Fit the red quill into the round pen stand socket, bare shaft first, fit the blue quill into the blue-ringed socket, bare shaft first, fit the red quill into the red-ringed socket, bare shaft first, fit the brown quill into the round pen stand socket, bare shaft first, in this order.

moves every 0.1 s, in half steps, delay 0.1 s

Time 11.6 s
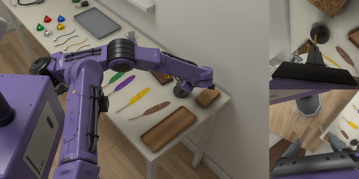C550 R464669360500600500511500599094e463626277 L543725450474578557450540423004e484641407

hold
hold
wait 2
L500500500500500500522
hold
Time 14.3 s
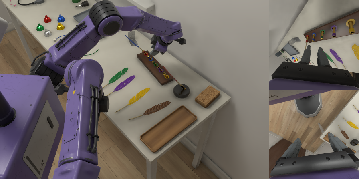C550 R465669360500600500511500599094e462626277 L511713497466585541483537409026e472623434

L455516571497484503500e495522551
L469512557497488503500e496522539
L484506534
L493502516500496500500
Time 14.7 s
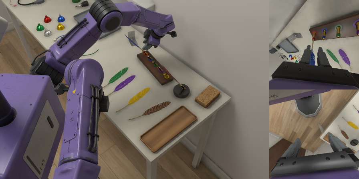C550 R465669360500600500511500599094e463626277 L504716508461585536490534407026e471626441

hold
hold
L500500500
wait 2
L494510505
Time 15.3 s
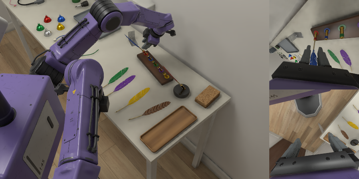C550 R465669360500600500511500599094e463626277 L504716509461585536491535407026e471627442

L489522509499498498500
L483534514
L483538517
L483536517502498499500
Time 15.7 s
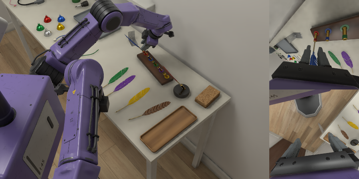C550 R465669360500600500511500599094e463626277 L502721511461585535492534406026e471629444

L485530513
L491520508
hold
L500502500
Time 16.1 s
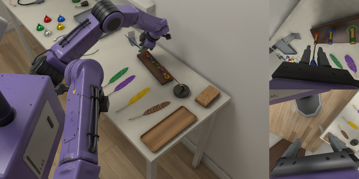C550 R465669360500600500511500599094e463626277 L500725513461585535493535407026e471630446

hold
L500500500500500500474
hold
hold
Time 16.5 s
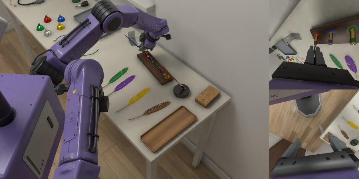C550 R465669360500600500511500599094e463626277 L500725513461585535493535407004e471631446

hold
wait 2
L493486495
L485472492e490474485
L477454488e483458480
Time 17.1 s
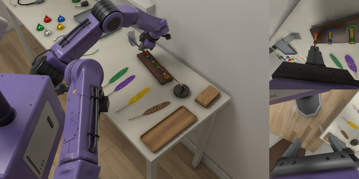C550 R465670360500600500511500599094e463626277 L499723512461585535493535407004e470629445

L475448482e481456477
L486448467498500504500e484458472
L500458450495502507500
L521472438495502509500
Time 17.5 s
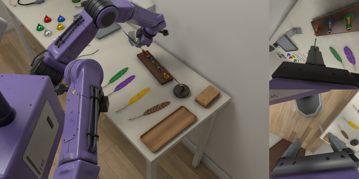C550 R465669360500600500511500599094e462626277 L496715507461585535492534406004e467621440

L533490439495504509500
L534512459
L524524485
L514524501
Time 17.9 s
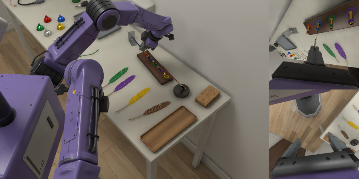C550 R465669360500600500511500599094e462626277 L502715499457584534489532406004e470623437

hold
L503504500500500500500
hold
hold
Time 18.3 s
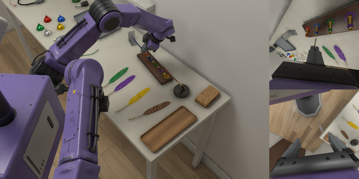C550 R465669360500600500511500599094e463626277 L502717500457584533489532406004e471624438

hold
hold
L500502503
L501504504
L502508506
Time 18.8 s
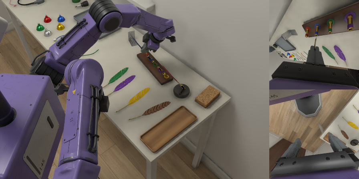C550 R465669360500600500511500599094e463626277 L503717500457584533489532406004e471625438

L504510505
L504512505
L505514503
L505512503
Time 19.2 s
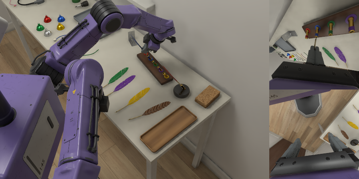C550 R465669360500600500511500599094e463626277 L503719501457584533489532406004e472627439

L507512502
L505512503
L505512503
L505512503
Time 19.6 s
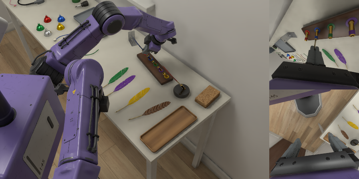C550 R465669360500600500511500599094e463626277 L504721502457584533489532406004e473629440

L505512503
L505512503
L505512503e507512496
L505510503
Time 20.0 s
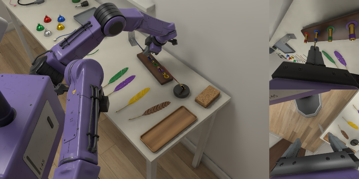C550 R465669360500600500511500599094e463626277 L506723502457584533489532406004e474631441

L504508502502500499500
L503506500
L503504500
L503504500
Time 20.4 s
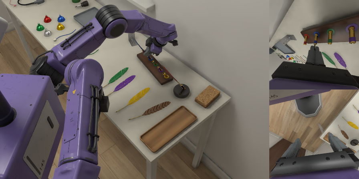C550 R465669360500600500511500599094e462626277 L506725502458584534489532406004e475632440

L501504502
L500500500
hold
hold
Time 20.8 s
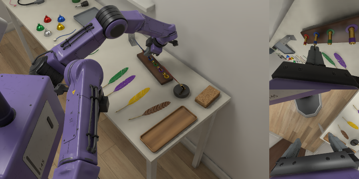C550 R465669360500600500511500599094e462626277 L506725502458584534489532406004e475632440

hold
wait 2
L500500500500500500522
hold
hold
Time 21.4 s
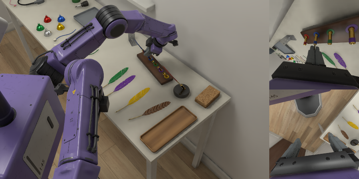C550 R465669360500600500511500599094e462626277 L506725502458584534489532406026e475632440

hold
hold
L503490497
L511476491
L522460479499498498500
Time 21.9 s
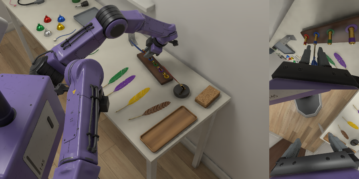C550 R465669360500600500511500599094e462626277 L507724502458584534489532406026e475632440

L534450466497498497500
L548454445492492491500
L561470420487486482500
L570482406484478474500
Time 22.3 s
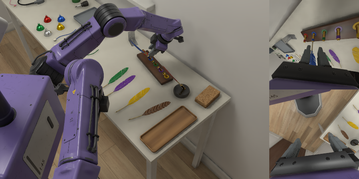C550 R465669360500600500511500599094e462626277 L515716493461587529495529404026e474628437

L576484403481476471500e488486507
L577478408480474470500e481486521
L574474410479472468500
L572474411479472468500e484490521
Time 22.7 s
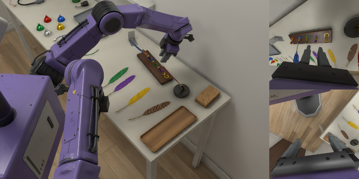C550 R465669360500600500511500599094e463626277 L528712476474596514514517403026e472626439

L571480410479472471500e485496523
L566490411477476475500e489506530
L558500413476478478500e495510525
L545510426479484484500e497514521
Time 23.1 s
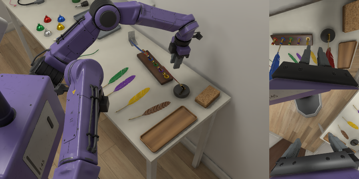C550 R465669360500600500511500599094e463626277 L540710461489599498530501405026e470626443

L531516440483488488500e498514520
L519514461488492492500e498512520
L509510480
hold
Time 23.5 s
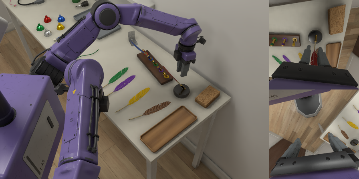C550 R465669360500600500511500599094e463626277 L545712452495599489536492407026e470628445

hold
hold
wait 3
L499500498e495512522
Le488522541
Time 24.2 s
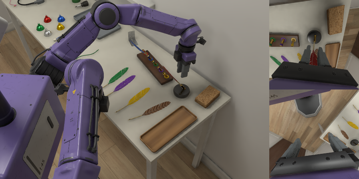C550 R465669360500600500511500599094e463626277 L545712452496599489536491407026e469628447

Le482532554
Le485536551
Le487540547
Le489544543
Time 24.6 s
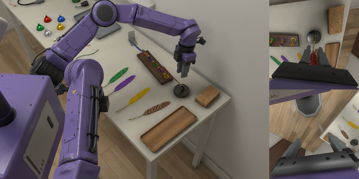C550 R465669360500600500511500599094e462626277 L544712452495599489536491407026e466634456

Le491546539
L500500500e491544533
Le495542528
hold
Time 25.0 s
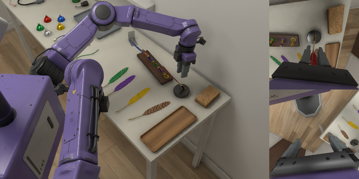C550 R465669360500600500511500599094e462626277 L545712452495599489536491407026e465642462

L500500500
hold
hold
L497516497
L496536495
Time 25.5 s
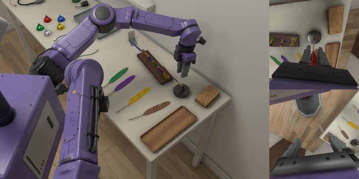C550 R465669360500600500511500599094e463626277 L545712452496599489536491407026e464644463

L495552494
L498556494
L498550494
L498542494
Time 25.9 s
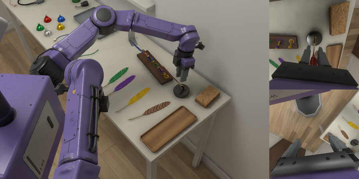C550 R465669360500600500511500599094e463626277 L544721451495599489536491407026e465647463

L497526497500498500500
L499514498
hold
hold
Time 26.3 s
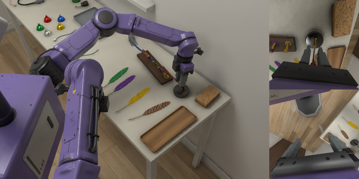C550 R465669360500600500511500599094e463626277 L544726451495599489537491407026e466649463

hold
L499500498500500500474
hold
hold
hold
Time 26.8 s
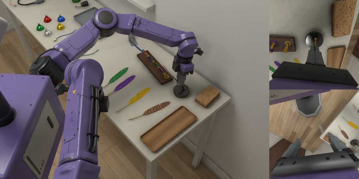C550 R465669360500600500511500599094e463626277 L544726450495599488537491407004e466649463

hold
hold
L492484499
L482470497
L475452495
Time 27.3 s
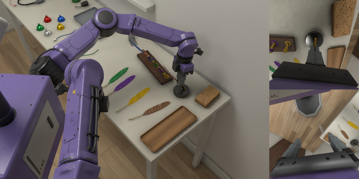C550 R465670360500600500511500599094e463626277 L543725450495599488537491408004e464648465

L466446497
L463452518499490498500
L456468544496476498500
L454486572495464497500
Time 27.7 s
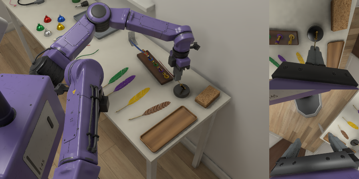C550 R465669360500600500511500599094e463626277 L537716451497599488540490409004e456645470

L452494589495460497500
L448494600495458494500
L446488604495456494500
L443484607495456494500
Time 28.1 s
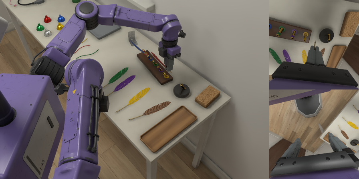C550 R465669360500600500511500599094e463626277 L529714467504599484560485422004e441653480

L442480605493458495500
L439480605492458496500
L438480604491458495500e438592510
L435480603488458495500e446574504
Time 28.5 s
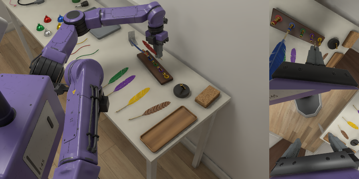C550 R465669360500600500511500599094e463626277 L518710486513597482578479441004e428669485

L433482600485460494500
L433486592482462494500
L434494581479462494500
L439508564475466492500
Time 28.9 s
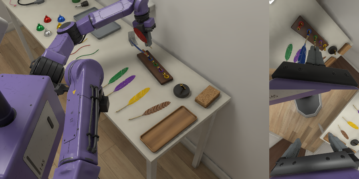C550 R465669360500600500511500599094e462626277 L507708503523594476588470464004e419679484

L443520547472470492500
L455532527471476490500
L468540511474482491500
L487542506481488493500
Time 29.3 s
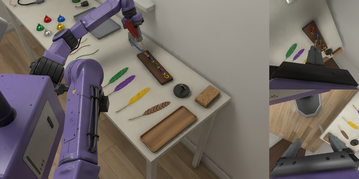C550 R465669360500600500511500599094e462626277 L497711511533588465591461487004e413687482

L502540506489494496500
L508526506
L505514503
hold
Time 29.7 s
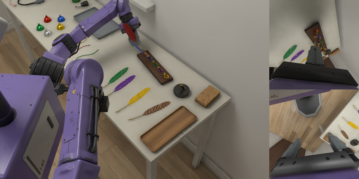C550 R465669360500600500511500599094e462626277 L497718512536584461590458493004e414690481

hold
hold
hold
hold
L500502500
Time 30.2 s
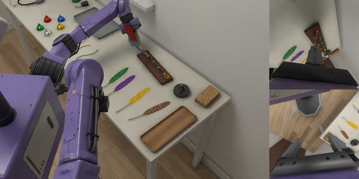C550 R465669360500600500511500599094e462626277 L497718512537584461590458493004e414690481

L501506502498500501500
L503510503
L505512503
L507512505
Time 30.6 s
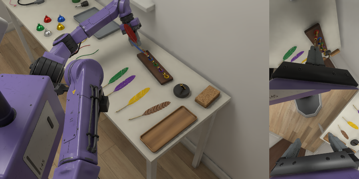C550 R465669360500600500511500599094e462626277 L498720512536584460591458493004e415689481

L505512503
L505510503
L507510502
L507512502e504494502
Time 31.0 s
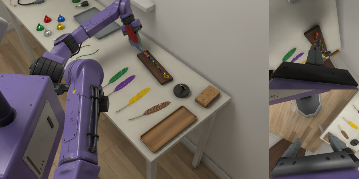C550 R465669360500600500511500599094e462626277 L499722513536584460591458493004e416689481

L505512503e503492503
L505512503e503492503
L505512503e504494502
L505510503e504494502
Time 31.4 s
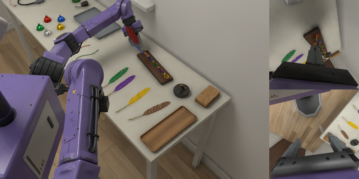C550 R465669360500600500511500599094e462626277 L500724513536584460591458493004e416688482

L505510503e504494502
L505512503e504496502
L505510503e503492503
L504508502
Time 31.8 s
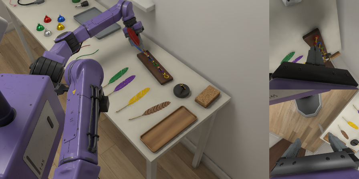C550 R465670360500600500511500599094e463626277 L501726514536584460591458493004e417687482

L503504500
L503504500
hold
L504506502
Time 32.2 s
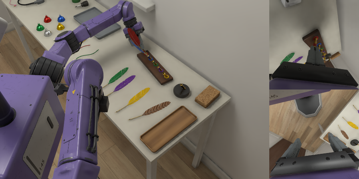C550 R464669360500600500511500599094e462626277 L501726514536584460591458493004e417686482

L500500500
hold
hold
hold
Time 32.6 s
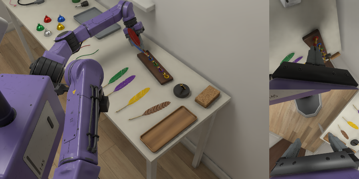C550 R465669360500600500511500599094e462626277 L501726514536584460590458493004e417686482

hold
L500500500
L500500500500500500522
hold
hold
